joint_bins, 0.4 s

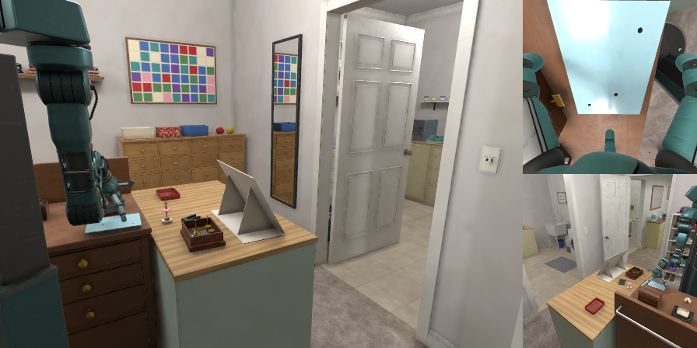R joints -48 4 115 -18 -83 -156, 351 252 107, 0 0 -100, -94 -35 0, 148, tips 0 -101 142, 87 50 142, -87 50 142. Torso joints 806. Base. Camera -422 -773 545, 88 41 -23, 43 -90 1

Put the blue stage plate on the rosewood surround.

128 123 111 127 148 134 255 128 128 128 128 128 128 128 128 128 128 128 128 128
